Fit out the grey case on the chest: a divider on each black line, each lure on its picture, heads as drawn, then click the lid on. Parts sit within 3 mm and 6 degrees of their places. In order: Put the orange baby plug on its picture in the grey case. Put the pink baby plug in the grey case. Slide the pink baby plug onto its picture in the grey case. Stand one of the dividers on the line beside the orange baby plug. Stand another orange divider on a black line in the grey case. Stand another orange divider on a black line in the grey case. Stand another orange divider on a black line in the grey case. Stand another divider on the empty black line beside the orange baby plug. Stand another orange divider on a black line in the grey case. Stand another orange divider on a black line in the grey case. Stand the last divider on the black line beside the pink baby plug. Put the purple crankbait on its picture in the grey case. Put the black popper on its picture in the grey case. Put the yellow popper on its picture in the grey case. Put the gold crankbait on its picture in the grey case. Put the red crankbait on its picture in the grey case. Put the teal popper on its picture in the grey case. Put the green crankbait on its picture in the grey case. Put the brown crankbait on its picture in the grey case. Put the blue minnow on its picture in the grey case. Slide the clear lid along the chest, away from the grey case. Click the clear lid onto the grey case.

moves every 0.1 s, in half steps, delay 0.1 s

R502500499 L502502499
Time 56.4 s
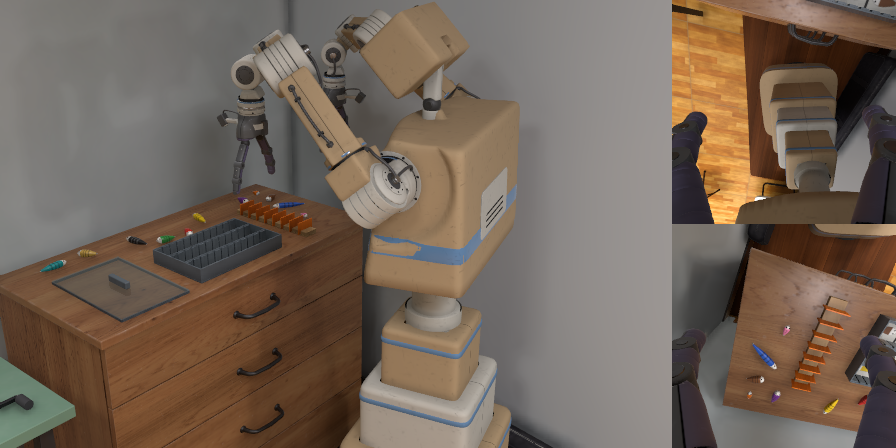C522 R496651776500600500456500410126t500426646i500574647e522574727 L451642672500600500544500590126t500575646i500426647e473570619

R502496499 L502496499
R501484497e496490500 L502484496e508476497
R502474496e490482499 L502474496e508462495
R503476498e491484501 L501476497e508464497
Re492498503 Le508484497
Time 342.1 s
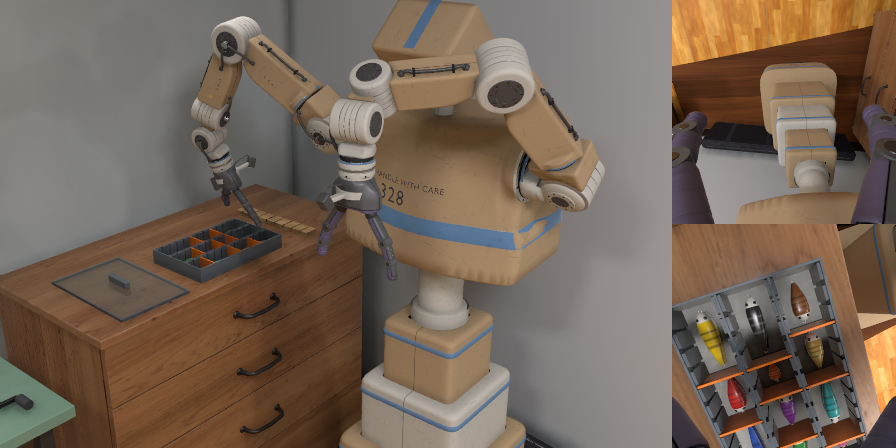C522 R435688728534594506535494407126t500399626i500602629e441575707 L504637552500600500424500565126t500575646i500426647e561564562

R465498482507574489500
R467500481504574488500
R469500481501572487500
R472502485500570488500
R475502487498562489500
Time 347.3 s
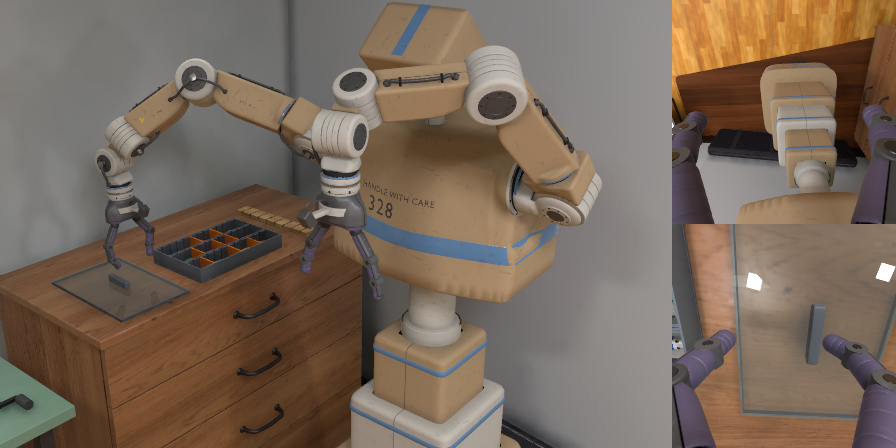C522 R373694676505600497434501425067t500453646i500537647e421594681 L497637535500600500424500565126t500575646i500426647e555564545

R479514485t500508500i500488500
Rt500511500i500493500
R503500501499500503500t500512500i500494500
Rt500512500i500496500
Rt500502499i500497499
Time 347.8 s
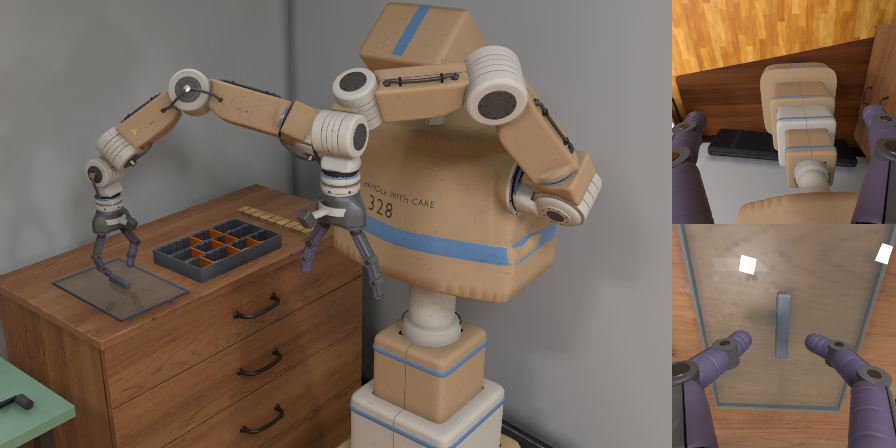C522 R369696673500600500434500425039t500469646i500524647e420596678 L497637535500600500424500565126t500575646i500426647e555564545

Rt500504499i500492498
R503502501t500505500i500499500
R503516501t500509498i500490497
R502530503t500518494i500477490
R501532502500502500500t500501501i500503501
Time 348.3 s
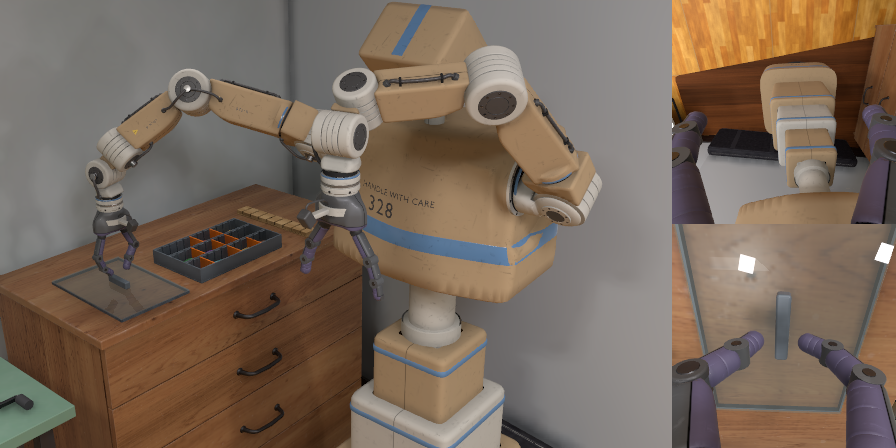C522 R369699673500600500434500425022t500478645i500516645e419598678 L497637535500600500424500565126t500575646i500426647e555564545

R503524501t500496502
R503518501
R503518501t500497501i500519507
Ri500523509
Ri500526510
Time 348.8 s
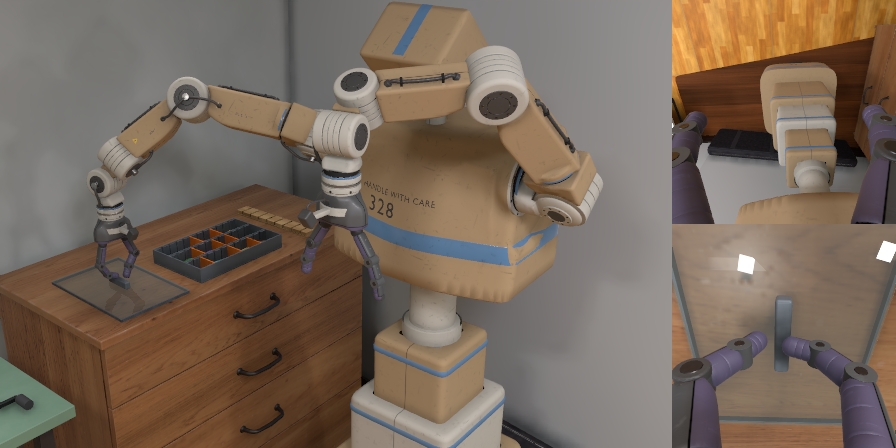C522 R369702673500600500433500426012t500478646i500506639e419600677 L497637535500600500424500565126t500575646i500426647e555564545

Ri500530511
Ri500534511
R503514501t500497500i500540511
R503506501i500543511
R502496499t500498500i500546510
R501492497i500546508
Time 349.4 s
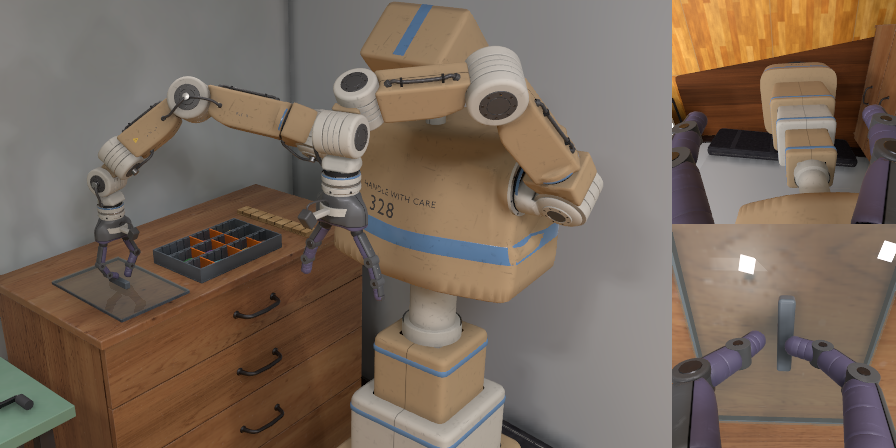C522 R369701674500600500433500426021t500475646i500513643e419599678 L497637535500600500424500565126t500575646i500426647e555564545

R501492497i500540504
R501494497i500530501
R502492499i500513499
Ri500481499
Ri500472498
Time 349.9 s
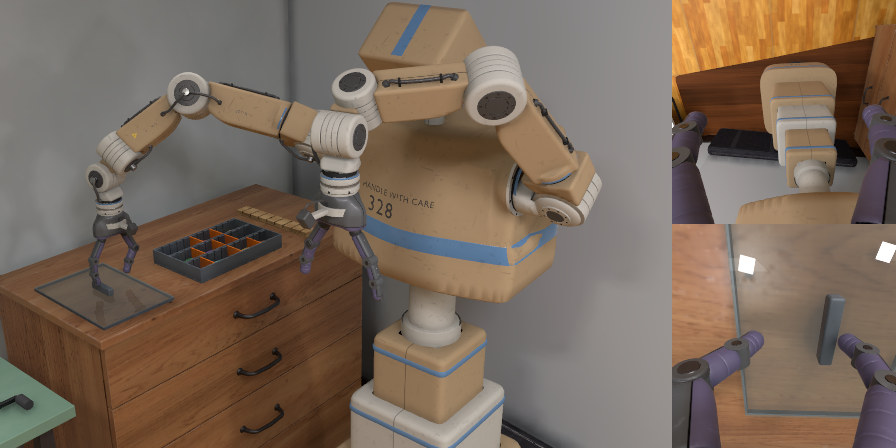C522 R369698673500600500433500426060t500475646i500552649e420597678 L497637535500600500424500565126t500575646i500426647e555564545

Ri500473498
hold
Ri500493499
R502500499
R495498492
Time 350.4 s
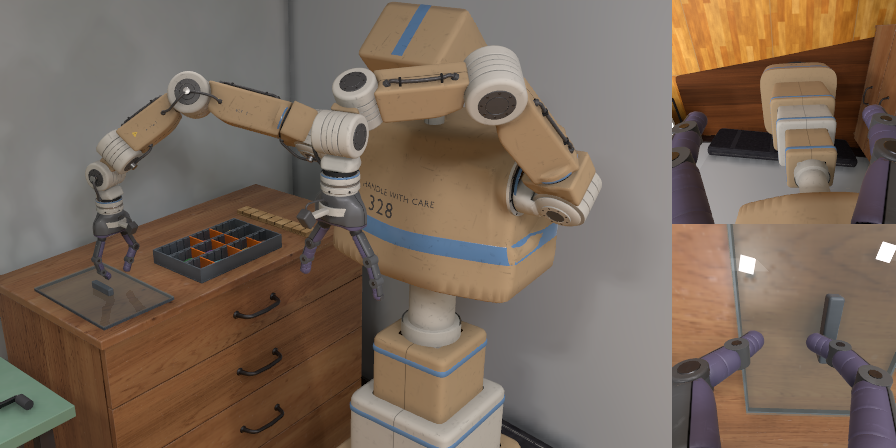C522 R369698673500600500433500426034t500475646i500526647e420597678 L497637535500600500424500565126t500575646i500426647e555564545

R487498482
R480498475498498501500
R477498472
R481498474501498502500
R487500480
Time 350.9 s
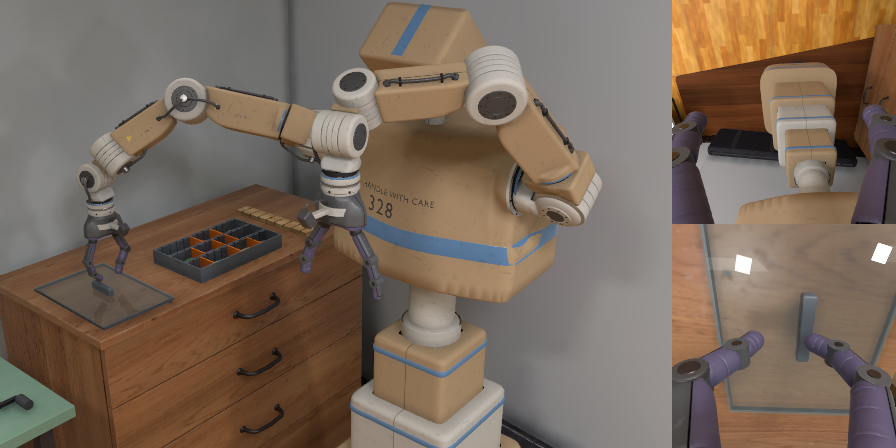C522 R364698667500600500434500425033t500475646i500525647e418601671 L497637535500600500424500565126t500575646i500426647e555564545

R493500488
R497500495
hold
hold
hold
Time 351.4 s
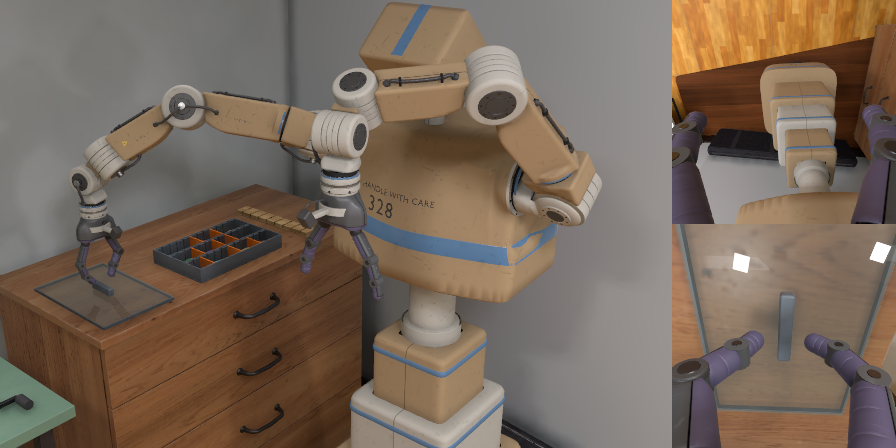C522 R362698665500600500434500425033t500475646i500525647e417602669 L497637535500600500424500565126t500575646i500426647e555564545

hold
R500512500
R500524500500502500500
R501528502
R503524501
R503516501498500501500
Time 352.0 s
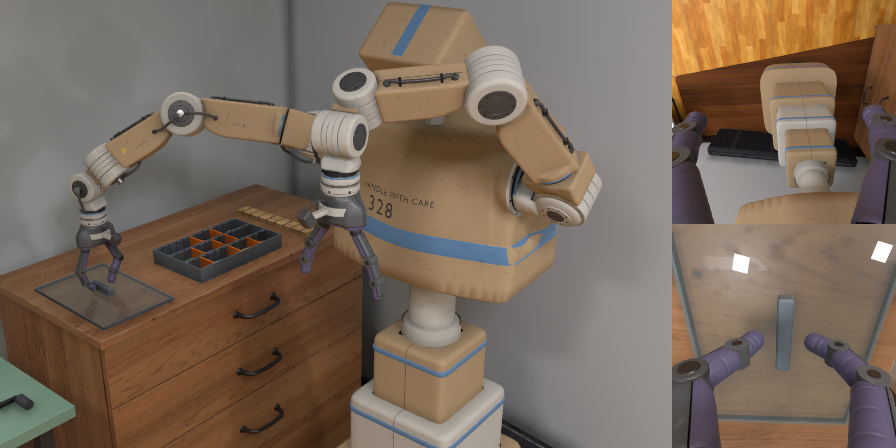C522 R362703665500600500434500425033t500475646i500525647e416606668 L497637535500600500424500565126t500575646i500426647e555564545

R503510501
R503506501
hold
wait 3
Rt500505500i500495500
hold
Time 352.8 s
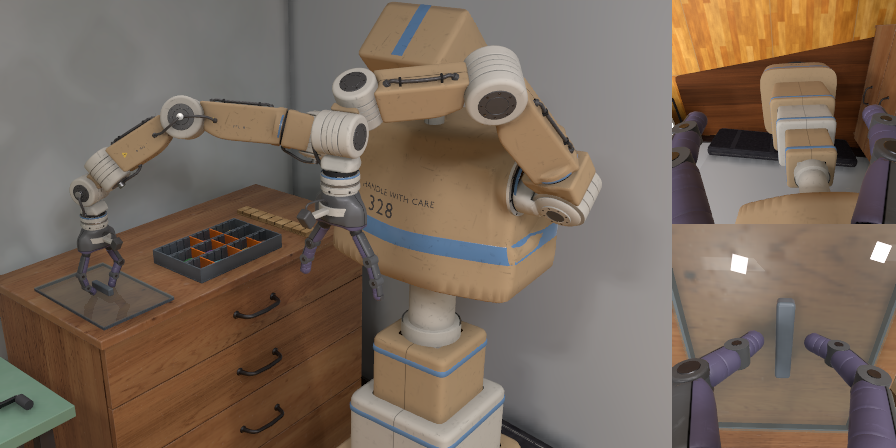C522 R362704665500600500434500425032t500476646i500524647e416607669 L497637535500600500424500565126t500575646i500426647e555564545

Rt500505500i500495500
Rt500505500i500495500
Rt500505500i500495500
Rt500505500i500495500
Rt500505500i500495500
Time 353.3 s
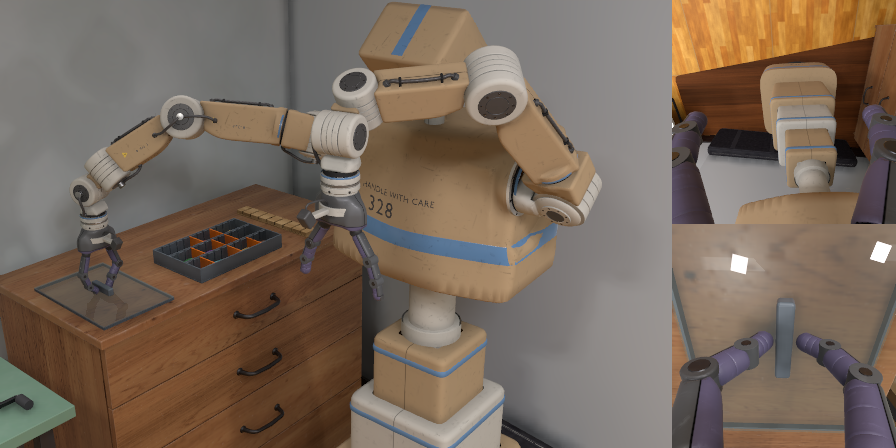C522 R362704665500600500434500425016t500484646i500517647e416607669 L497637535500600500424500565126t500575646i500426647e555564545

Rt500505500i500495500
Rt500501500i500495500
Rt500506498i500492497
Rt500517491i500475487
Rt500528484i500462475
Rt500531481i500459470
Ri500459471
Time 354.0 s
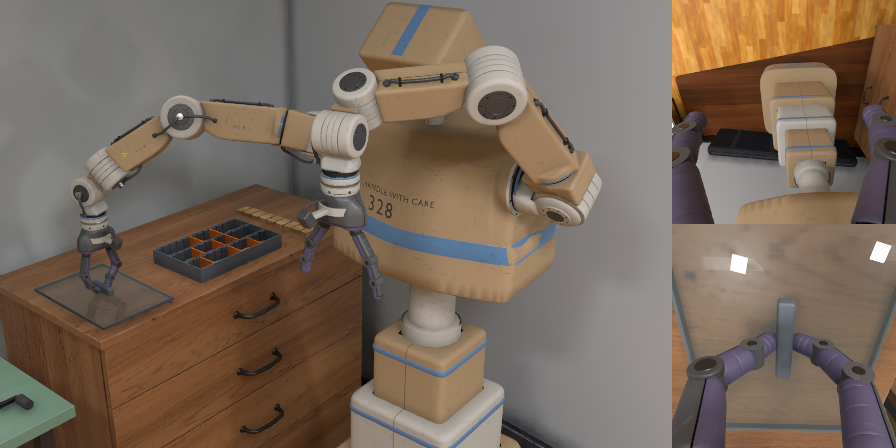C522 R362704665500600500434500425007t500489645i500512646e416607669 L497637535500600500424500565126t500575646i500426647e555564545

Rt500529482
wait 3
R502496499
R503488501
R503468501e503472493
R503444501
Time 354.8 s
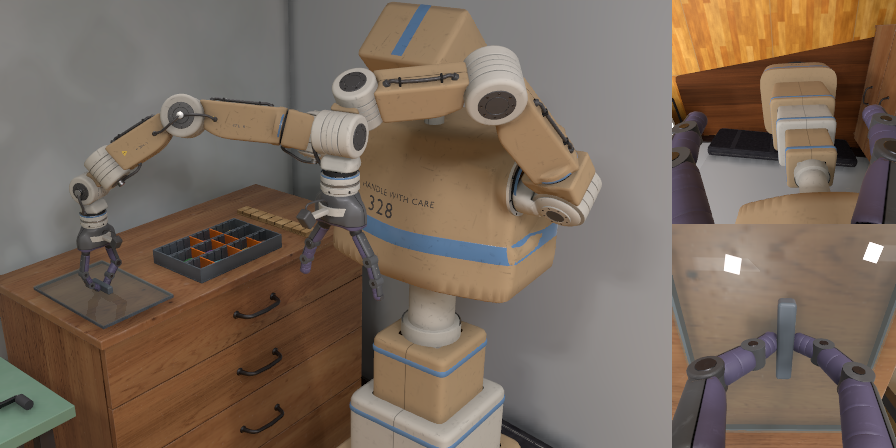C522 R361701665500600500434500425007t500489645i500512646e417604668 L497637535500600500424500565126t500575646i500426647e555564545

R513434509500508500500
R529444524500520500500
R548466543500534500500
R562486558500546500500
R573496568502554499500
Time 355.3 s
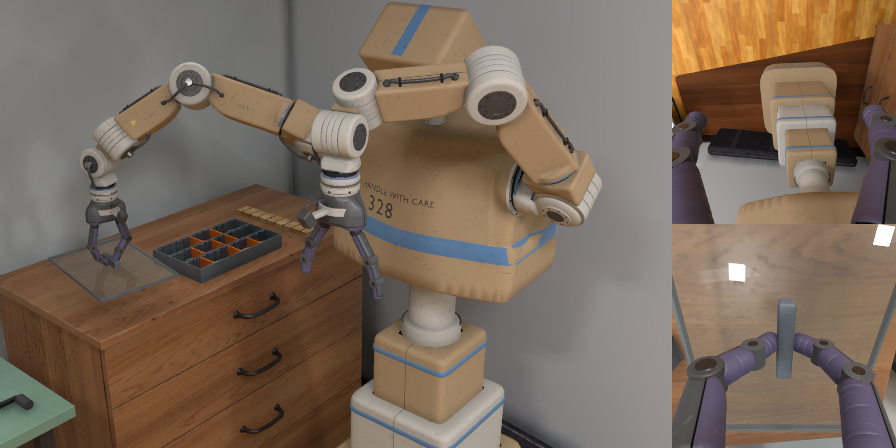C522 R372689675499600500415499448007t500489645i500512646e423590681 L497637535500600500424500565126t500575646i500426647e555564545

R583500573501558497500
R584498574499560498500e548482592
R583498573502560499500e554480579
R584498574502560499500e557478568
R586498576502562499500e562472558
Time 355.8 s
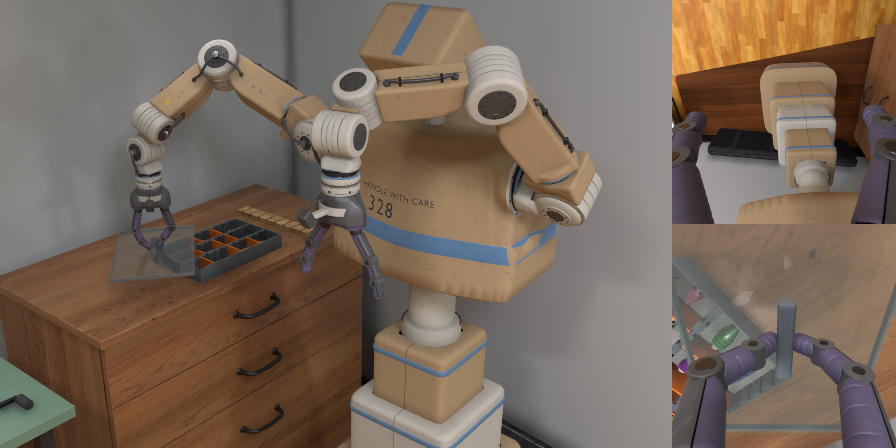C522 R393689693499600500400499496007t500489645i500512646e437585705 L497637535500600500424500565126t500575646i500426647e555564545

R584498577500562500500e563472548
R586502576499562498500
R583502573501560497500
R577502570502556499500
R564506557500546500500
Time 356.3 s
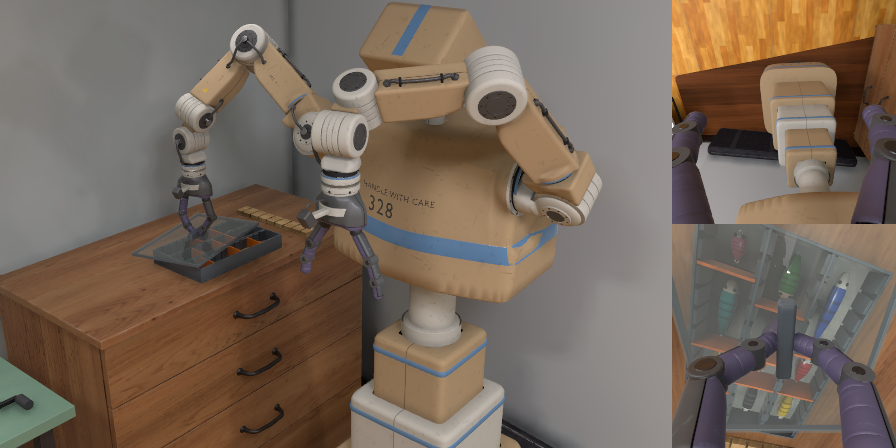C522 R416690715499600500416499555007t500489645i500512646e454579717 L497637535500600500424500565126t500575646i500426647e555564545

R548516543500534500500
R530518526502520499500
hold
R504502502
R503500501
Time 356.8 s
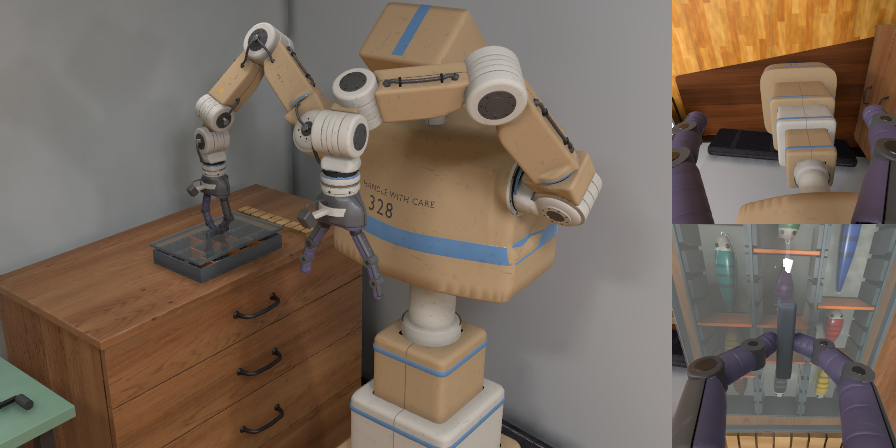C522 R422692720500600501424499565007t500489645i500512646e458580720 L497637535500600500424500565126t500575646i500426647e555564545

R503500501500500500500
R503502498501500502500
R506510494505500504500
R506512494506498506500
R502508496
R503504501501500502500
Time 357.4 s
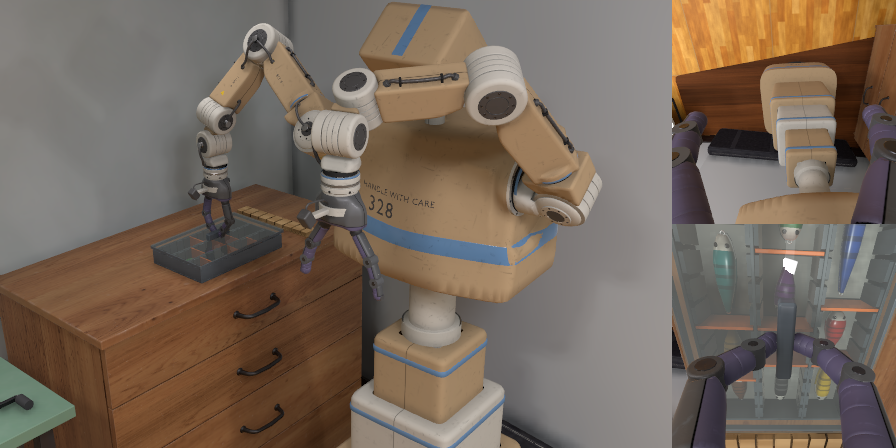C522 R422694719497600503423496564007t500489645i500512646e458580720 L497637535500600500424500565126t500575646i500426647e555564545

R502504503
R502502503
R502500503
R502502503
R502504503497500499500
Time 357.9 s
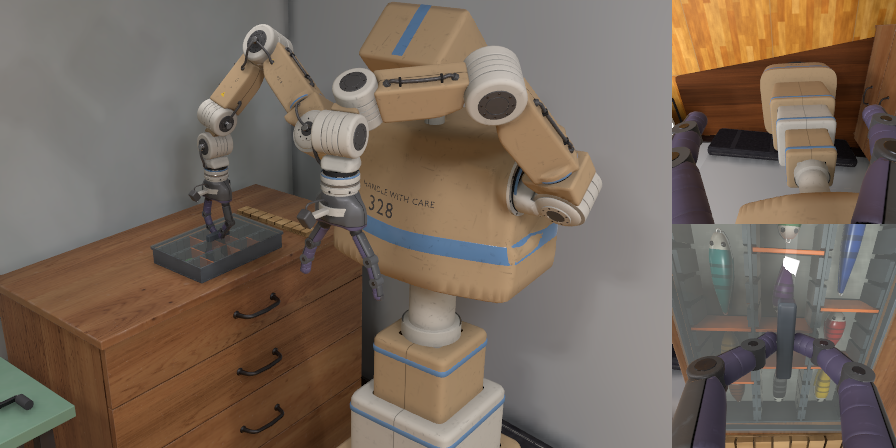C522 R422695719497600504424495564007t500489645i500512646e458581720 L497637535500600500424500565126t500575646i500426647e555564545

R501506502
R503506501497500499500
R503506501
R503506501
R502504499
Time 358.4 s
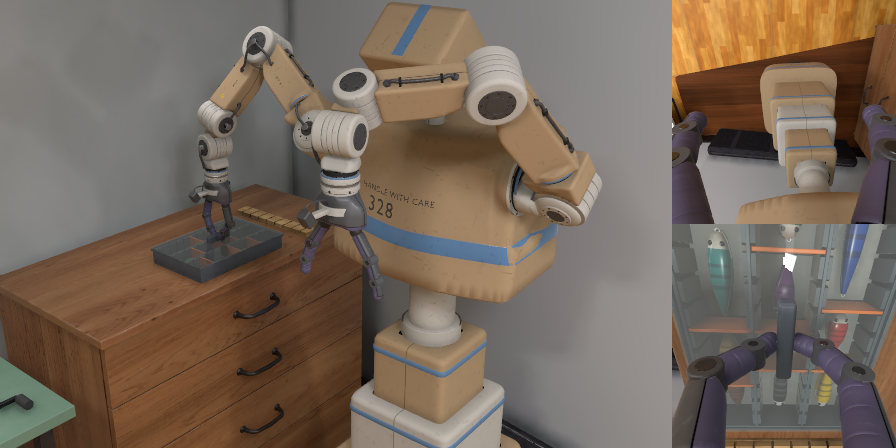C522 R422696720498600501424497565007t500489645i500512646e457582721 L497637535500600500424500565126t500575646i500426647e555564545

Rt500528484i500458470
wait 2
R502508499
R503514501
R503518501
R503524501t500528483i500458471
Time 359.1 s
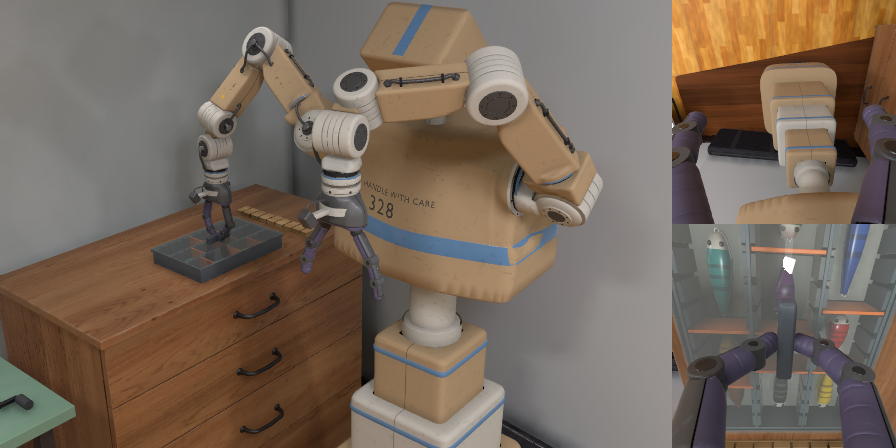C522 R422697719497600502424497565007t500489645i500513646e457582721 L497637535500600500424500565126t500575646i500426647e555564545

R502526499
R503526501
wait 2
R501516502
R503506501
R503500501
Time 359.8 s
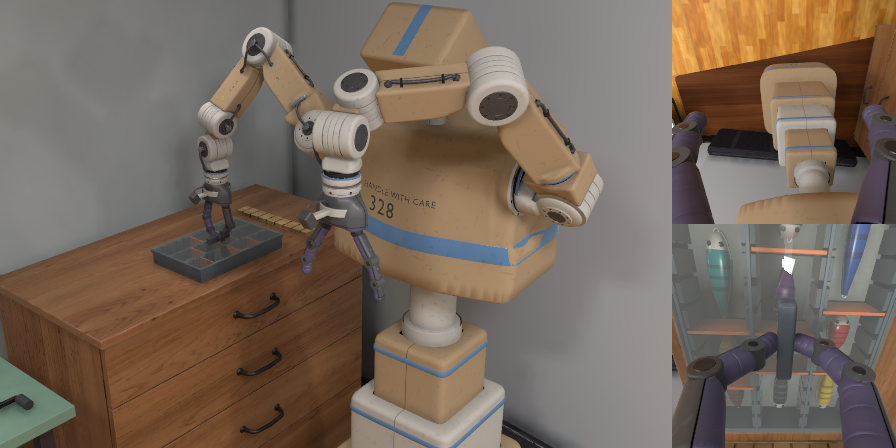C522 R422697719498600502424497565007t500489644i500512646e457582721 L497637535500600500424500565126t500575646i500426647e555564545

R503496501
R503494501
R503492501
hold
hold
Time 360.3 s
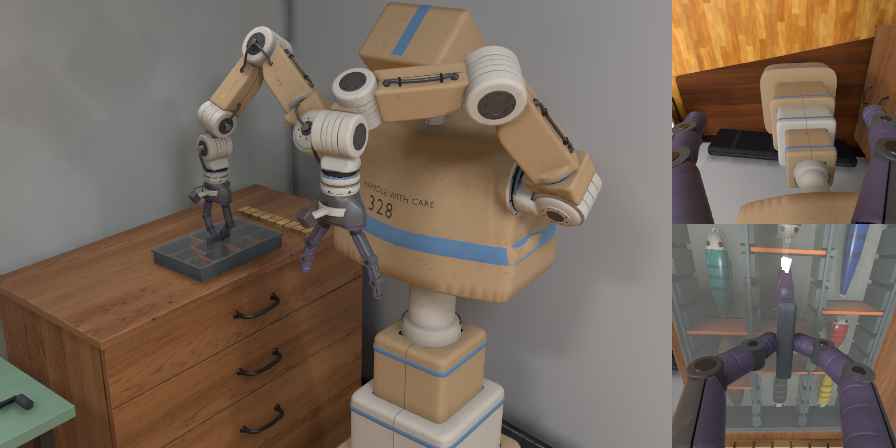C522 R422696720498600502424497564007t500489645i500512646e458582721 L497637535500600500424500565126t500575646i500426647e555564545

hold
hold
hold
hold
R502498499
R502502499
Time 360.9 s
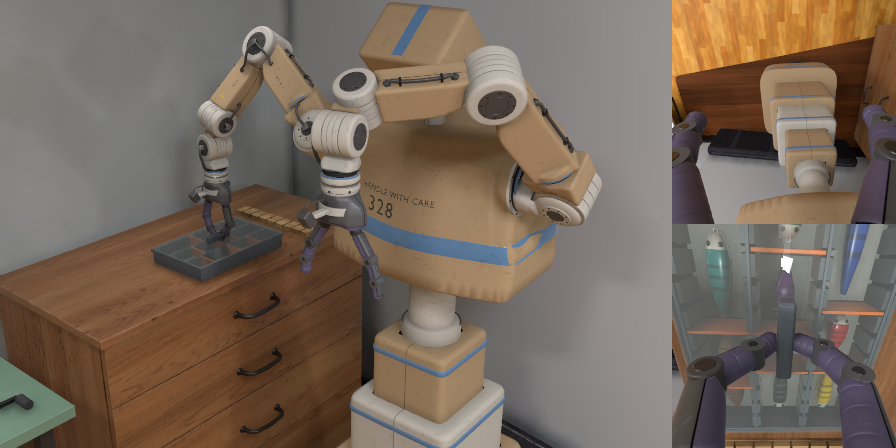C522 R422696720498600502424497565007t500489645i500512646e458582721 L497637535500600500424500565126t500575646i500426647e555564545

R503504501
R503502501
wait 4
R503502501
hold
hold
R502502499t500516493i500477489
Rt500500499i500499500
Rt500498500i500502500
Rt500496500i500504500
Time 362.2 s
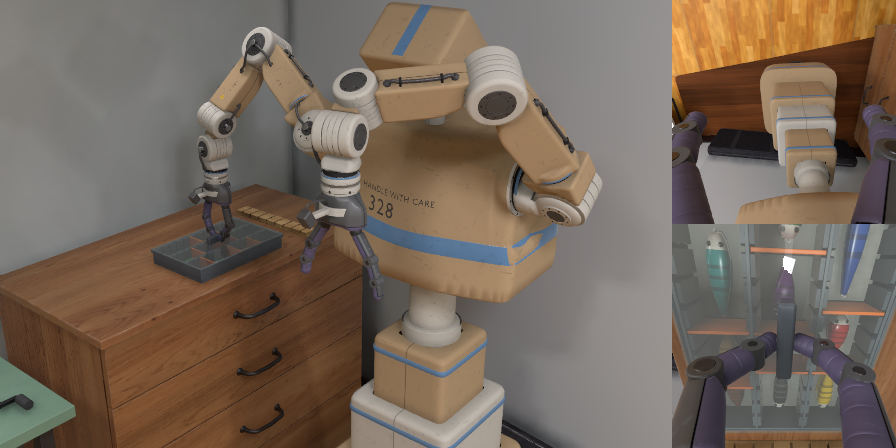C522 R422697719498600502424497565009t500487645i500514646e457582721 L497637535500600500424500565126t500575646i500426647e555564545

Rt500490501i500510500
Rt500474501i500525500
Rt500465500i500531499
Rt500465499i500520500
Rt500473498i500508500
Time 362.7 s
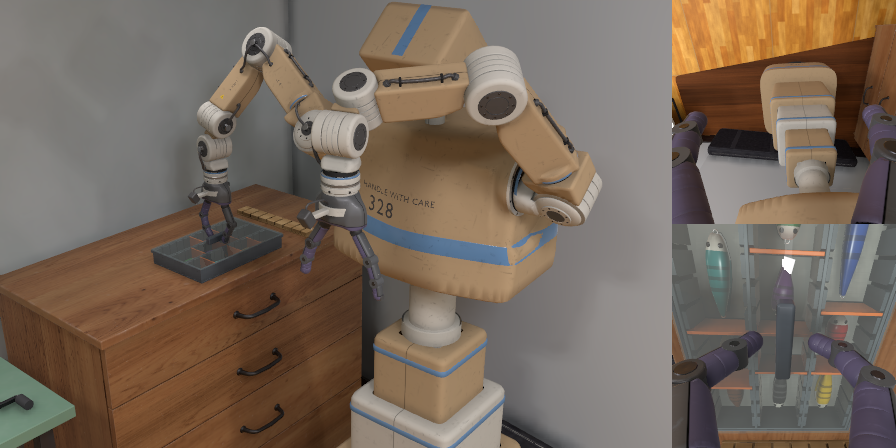C522 R421697719498600502424497565060t500462645i500538646e457582721 L497637535500600500424500565126t500575646i500426647e555564545

Rt500485498
R503498501t500503500i500498500
R503492501t500513502
R503480501t500515502
R503464501
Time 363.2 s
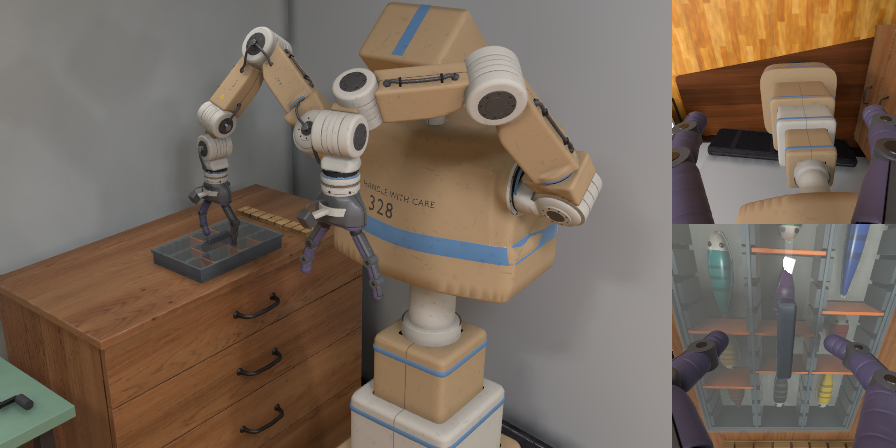C522 R422695719497600502424497565070t500454645i500541646e458581720 L497637535500600500424500565126t500575646i500426647e555564545

R514440491
R532414473e568456500
R541412467e589486525
R535434473e577528544
R527452479e554570556
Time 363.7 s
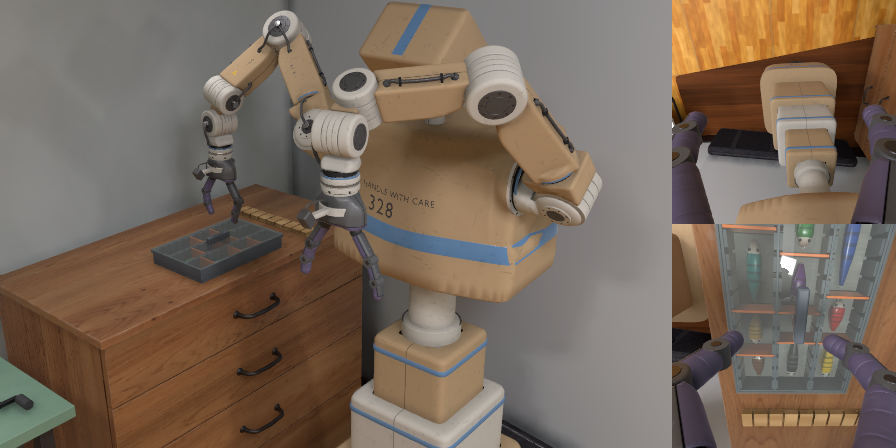C522 R428676714497600502424496564066t500458646i500541646e476576724 L497637535500600500424500565126t500575646i500426647e555564545

R523460483e531602561
R515478490e507574538
Re493528511
R502502499
R502502499499500498500
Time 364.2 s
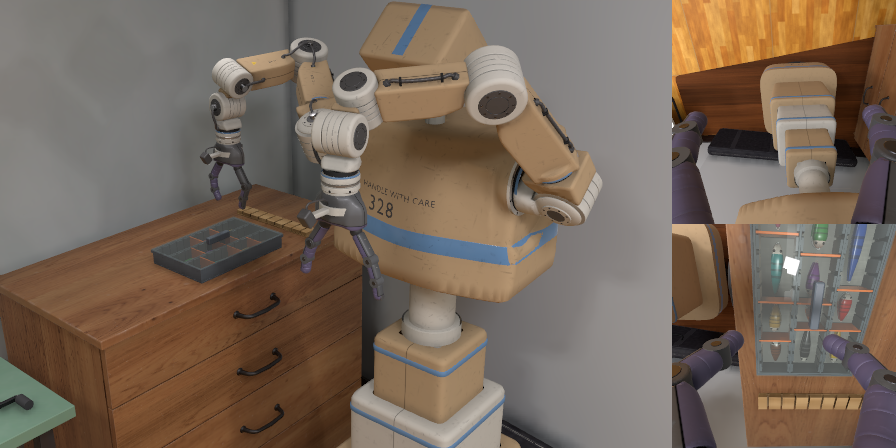C522 R431669711497600501424497565066t500458646i500541646e480591732 L497637535500600500424500565126t500575646i500426647e555564545

R503500501
hold
hold
hold
hold
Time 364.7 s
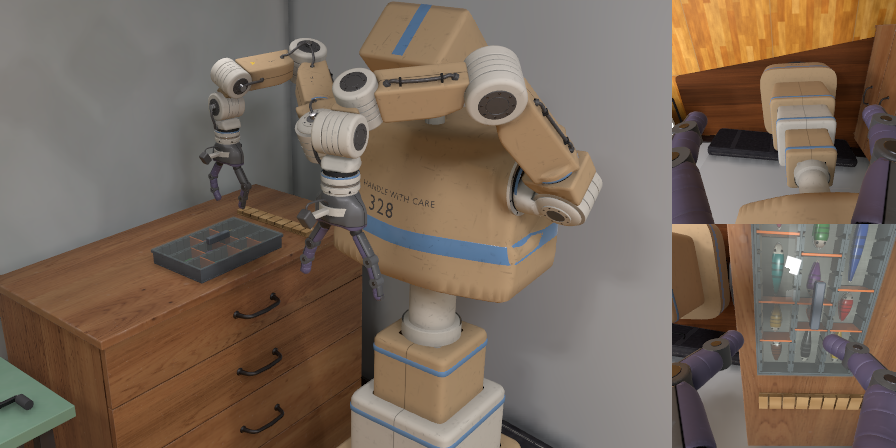C522 R431669711498600501424498565066t500458646i500541646e480591732 L497637535500600500424500565126t500575646i500426647e555564545

hold
hold
hold
hold
hold
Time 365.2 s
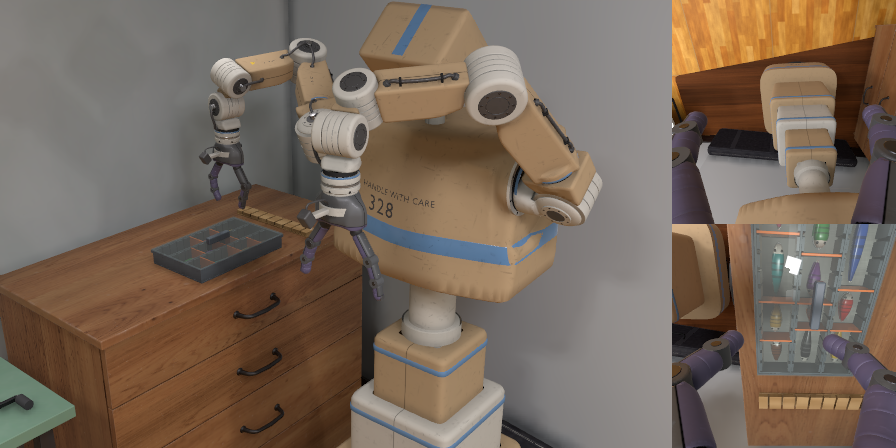C522 R431669711498600501424498565066t500458646i500541646e480591732 L497637535500600500424500565126t500575646i500426647e555564545

done
